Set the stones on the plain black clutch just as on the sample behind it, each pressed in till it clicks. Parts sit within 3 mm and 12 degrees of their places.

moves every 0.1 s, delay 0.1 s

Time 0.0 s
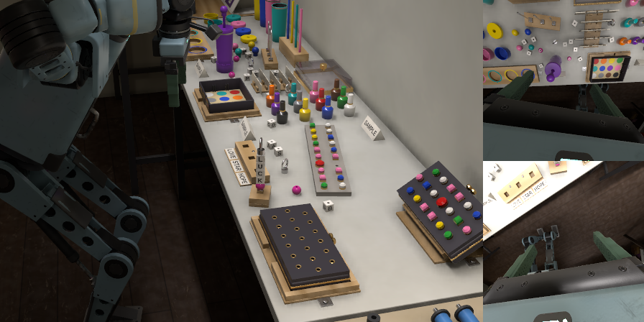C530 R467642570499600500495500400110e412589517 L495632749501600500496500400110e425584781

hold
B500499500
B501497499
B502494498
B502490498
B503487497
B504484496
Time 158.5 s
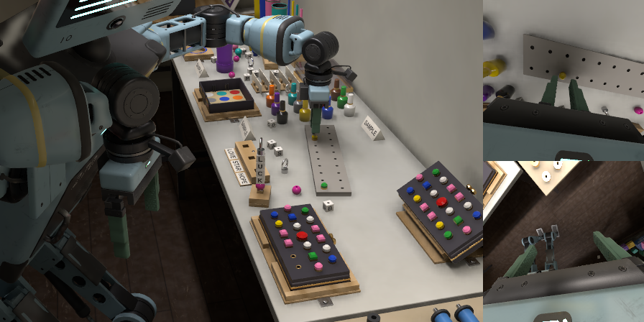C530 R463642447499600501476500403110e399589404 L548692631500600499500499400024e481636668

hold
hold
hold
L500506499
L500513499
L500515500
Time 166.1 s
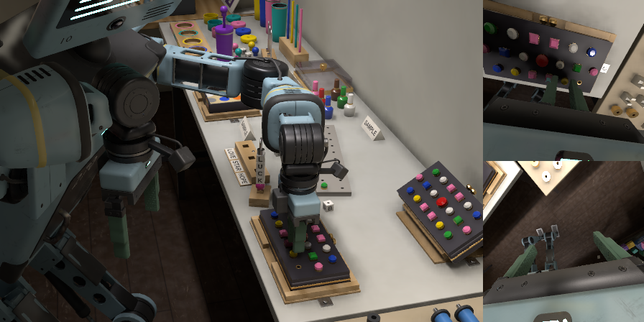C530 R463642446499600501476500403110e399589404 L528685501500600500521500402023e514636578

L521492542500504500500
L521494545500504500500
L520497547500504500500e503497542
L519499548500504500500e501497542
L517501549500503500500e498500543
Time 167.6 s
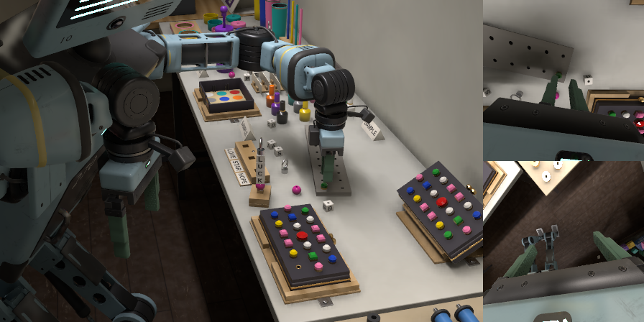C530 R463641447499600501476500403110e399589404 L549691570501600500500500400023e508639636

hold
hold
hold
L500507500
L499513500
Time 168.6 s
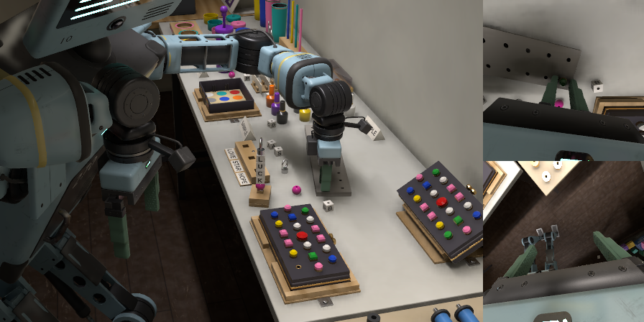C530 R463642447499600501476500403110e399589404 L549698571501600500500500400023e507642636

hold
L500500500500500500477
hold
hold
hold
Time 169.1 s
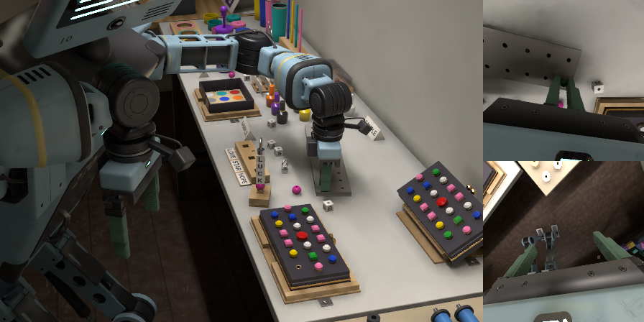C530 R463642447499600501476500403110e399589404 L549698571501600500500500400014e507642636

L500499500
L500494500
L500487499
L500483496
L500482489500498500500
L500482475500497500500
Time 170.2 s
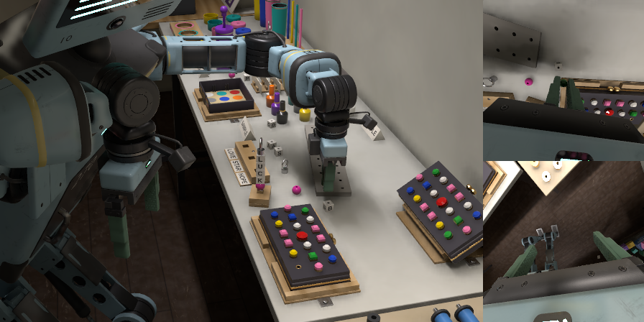C530 R463642446499600500476500403110e399589405 L546684544500600500508500400014e515636614

L490493446500496500500e507495452
L489495446499496500500
L488497446499496500500
L487498446500496499500
L484501447500496499500
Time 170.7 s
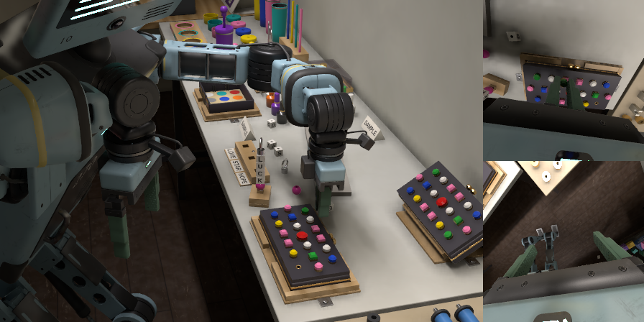C530 R463641447499600500476500403110e399589405 L540681515500600501515501401014e516635588

L482503448499497500500e491499454
L481504453499497500500e490498456
L481505459500496500500e488499462
L484505471500497500500
L490503483500498500500
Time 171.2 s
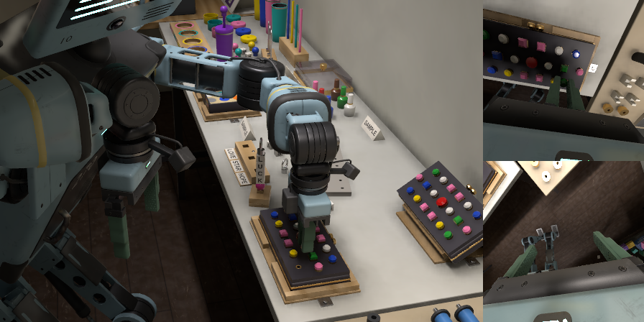C530 R463641446499600500476500403110e399589405 L529684492500600501521501402014e510634566

L495503494
L498501498499499500500
L500500500
L500500500500500500500
L500501500
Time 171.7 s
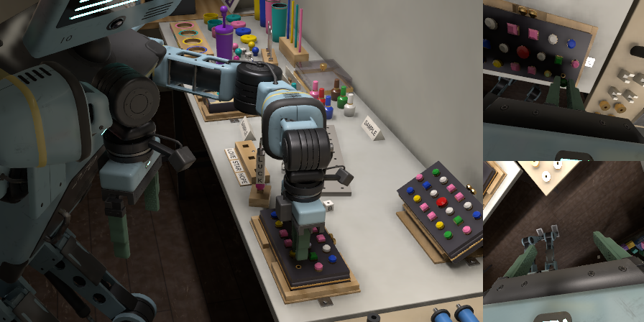C530 R463642447499600501476500403110e399589404 L528684490500600500523500403014e509635565

L500506501
L501512501
L501513501
L500511500
L500510500
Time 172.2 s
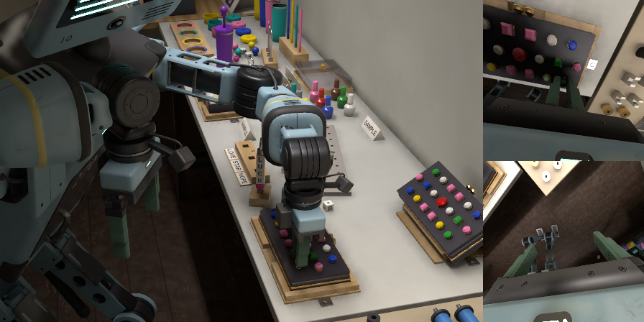C530 R463642447499600501476500403110e399589404 L528689491500600500523500403014e509638565

L500510500
L500510500
L500512500
L500513500
hold
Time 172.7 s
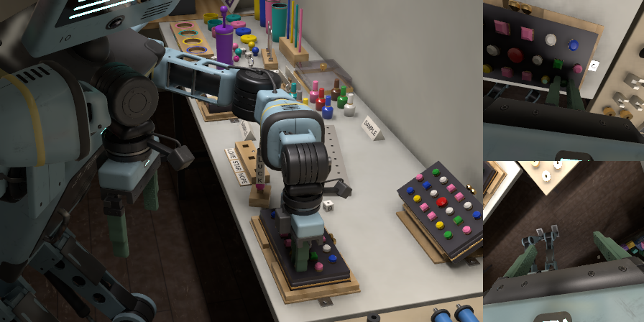C530 R463641447500600500476500403110e399589404 L528691491501600500523499403014e509639565

hold
hold
L500506500
L500501500
L500500500
L500500500500500500510
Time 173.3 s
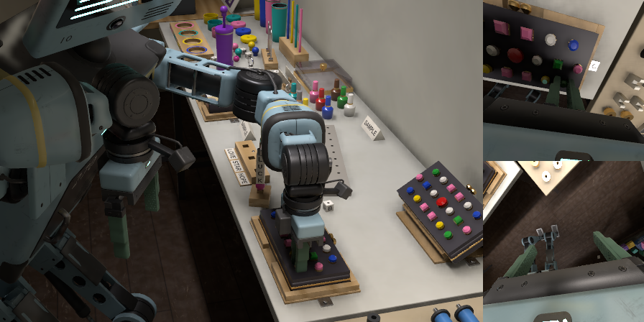C530 R463642446499600501476500403110e399589404 L528691491500600500523500403014e509639565

L500500500500500500506
L500498500
L500491500
L500485500
L500488500
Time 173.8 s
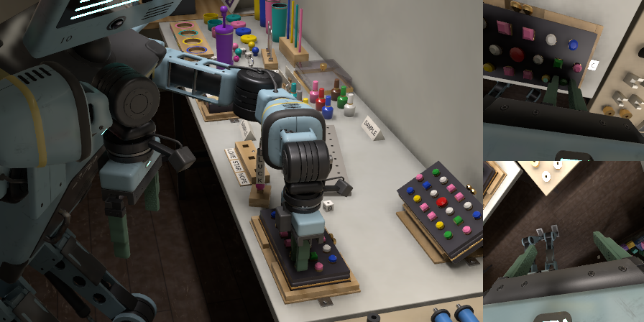C530 R463641447499600501476500403110e399589404 L528688491500600500523500403020e509637565

hold
hold
L500500499500500500480
hold
hold
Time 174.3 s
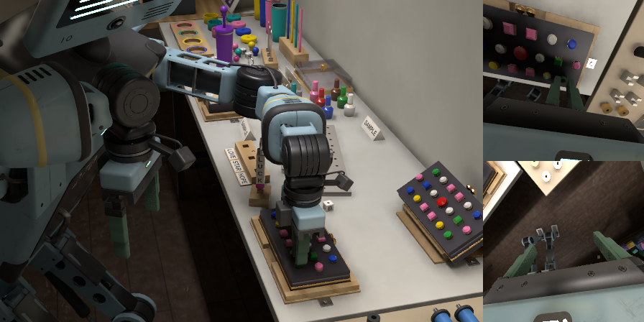C530 R463642447499600501476500403110e399589404 L528687490500600500523500403000e509637565

hold
hold
L500504501
L500509501
L500512500
L500512500e500503500
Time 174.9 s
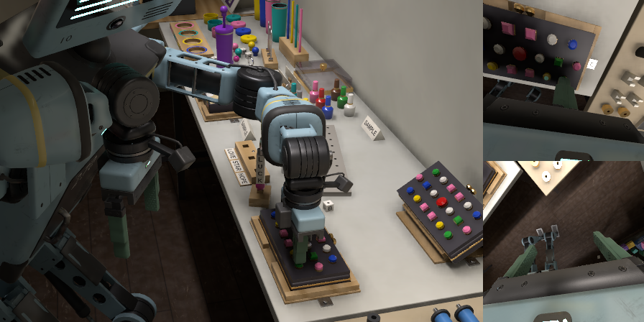C530 R463641447499600500476500403110e399589404 L528688491500600500523500403000e509638565

L500514500
L500512500
L500503500
L500494501
L499489508
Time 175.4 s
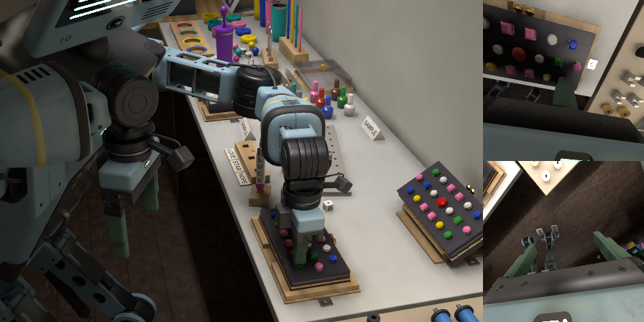C530 R463642447499600501476500403110e399589404 L528688491500600500523500403000e509637565

L499489518
L498494525
L498498529
L498500533e509500535
L498500536e508499537
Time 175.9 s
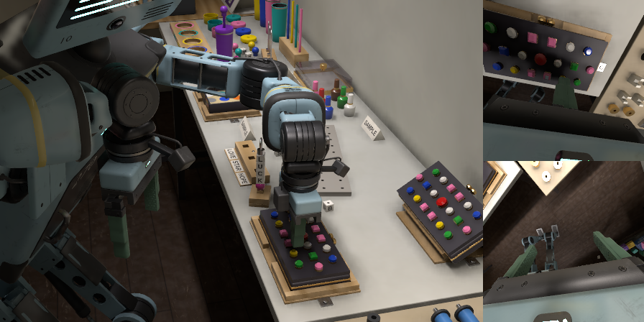C530 R463642447499600501476500403110e399589404 L528685502500600500523500403000e514637580

L497500537e506500537
L497500538
L497500537
L497500536
L497500533
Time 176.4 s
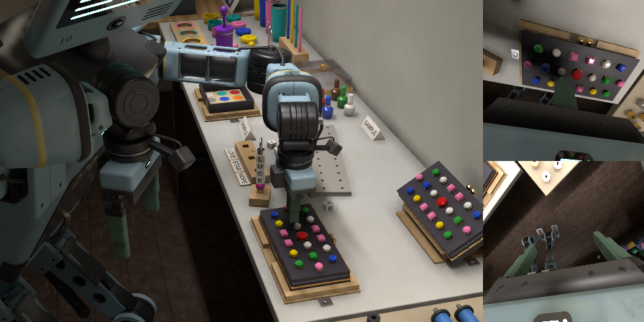C530 R463641447499600501476500403110e399589404 L526685522500600500523500403000e516637600

L498501531
L498503527
L498505522
L499509512
L500512504
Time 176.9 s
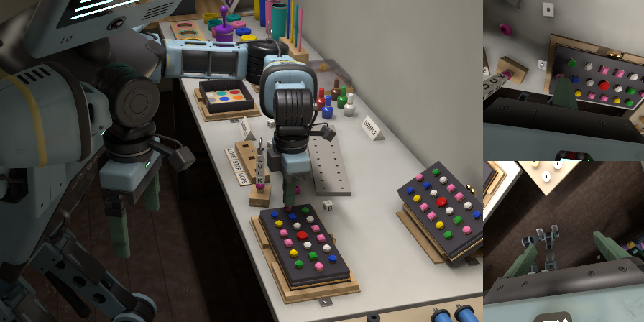C530 R463641447499600501476500403110e399589404 L526686536500600500523500403000e515639613

L500513500e499504501
L500512500e500501499
L500513500e500503499
hold
hold
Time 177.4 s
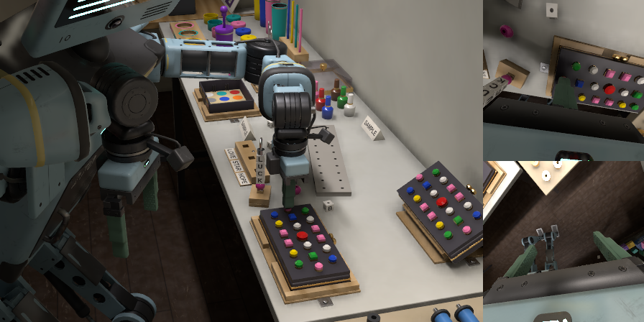C530 R463642447499600500476500403110e399589404 L526688537501600500523500403000e515639613

hold
L500505500
L500498500
L500492499
L498485499500500500530
L493476497
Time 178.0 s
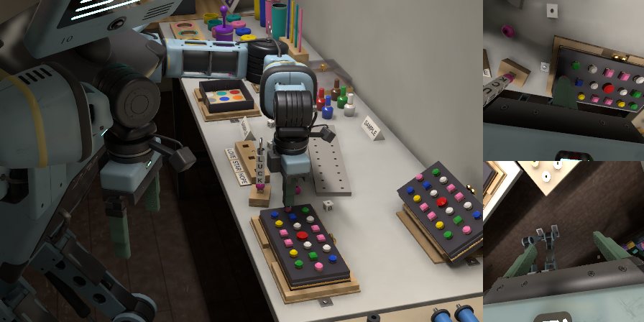C530 R463642447499600501476500403110e399589404 L525685536500600500523500403003e515638613

L488467494
L481462490
L474461488e502475487
L467464485500500500500e501467486
L463471483e500468482
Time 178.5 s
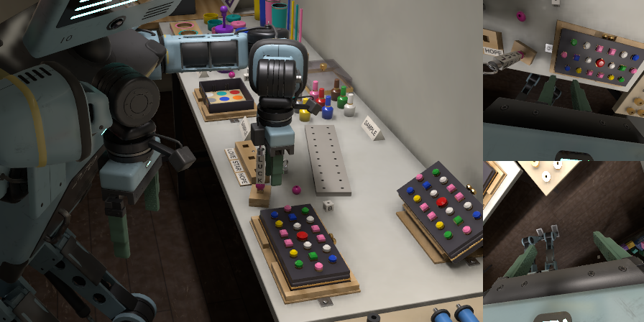C530 R463641447499600500476500403110e399589404 L514666531500600500523500403030e516626607

L462485484
L465495485
L475503489
L485505493
L493504497
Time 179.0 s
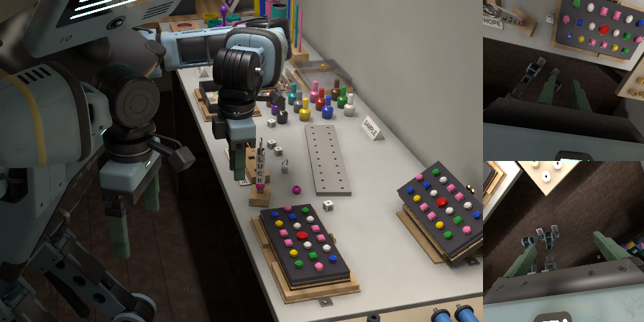C530 R463642446499600501476500403110e399589404 L498663525500600500523500403030e516621599

hold
hold
L503496498500500500470
L508492496
L518490490
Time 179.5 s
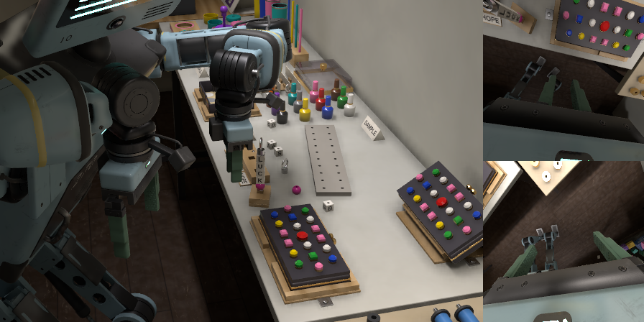C530 R463641447499600501476500403110e399589404 L499662524500600500523500403015e516621598

L529491485
L538496480
L542503477
L542514477
L539523479e499510479
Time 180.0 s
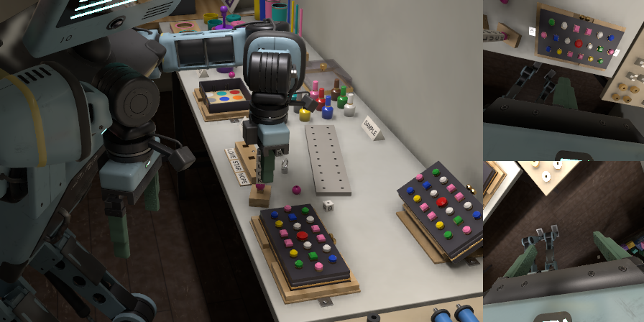C530 R463642447499600500476500403110e399589404 L518662513500600500523501403000e515622589

L535532482e499514480
L529537484e498516484
L522539488
L515537491
L509529495
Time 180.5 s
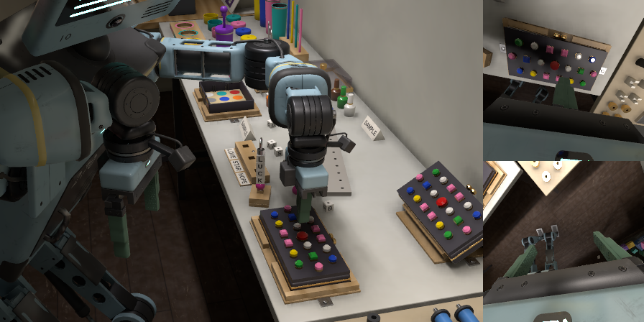C530 R463642447499600501476500403110e399589404 L532680505500600501523501403000e514630580

L505517497
L502511499
L500510500
L500510500
L500511500
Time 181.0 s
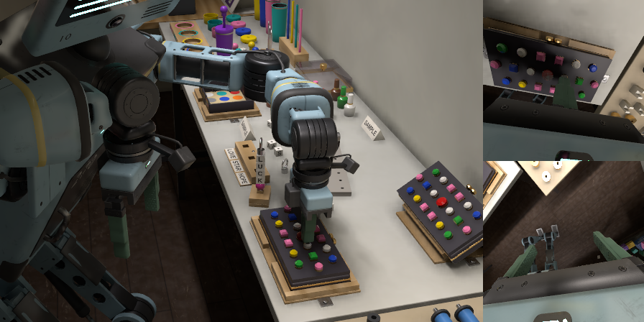C530 R463642447499600501476500403110e399589404 L533687504500600500523500403000e514634579

L500512500
L500514500
L500516500
L500514500
L500504500
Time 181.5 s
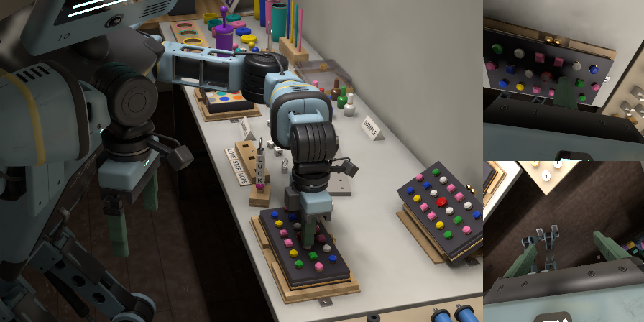C530 R463641447500600500476500403110e399589404 L533688505501600500523499403000e514635579

L500494498
L502489491e499491489
L504489482e495490481
L506494475
L508498471
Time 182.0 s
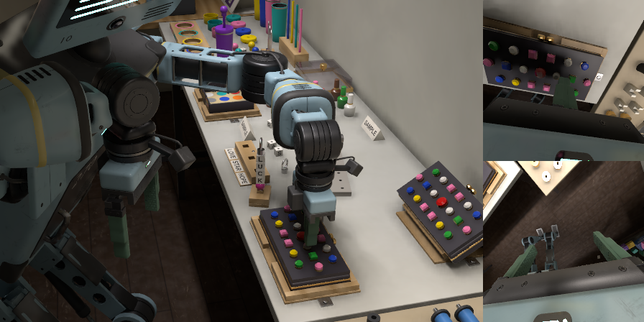C530 R463641447500600500476500403110e399589405 L535684498500600500523500403000e512632571

L507503473
L506505477
L503509487
L501512496
L501514500
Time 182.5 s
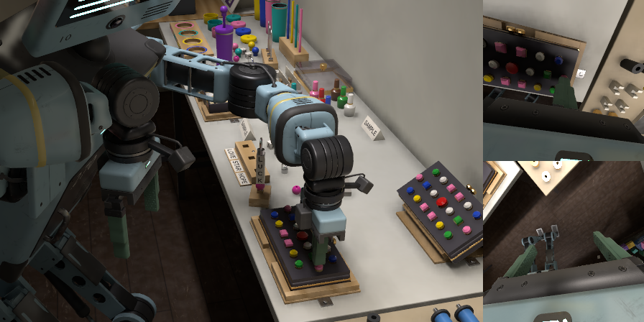C530 R463642446499600501476500403110e399589404 L537688488500600500523500403000e506634559

L500514500
L500515500
hold
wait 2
L500507500
L500499500
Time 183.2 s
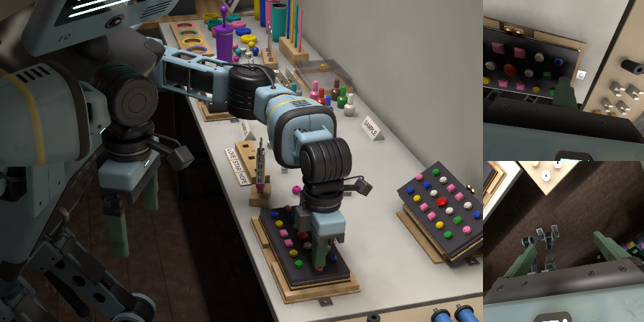C530 R463641447500600500476500403110e399589404 L537688488501600500523500403000e506634559

L500494500
L498488502500500500530
L493480507
L488473512e510484520
L481468518e512481527
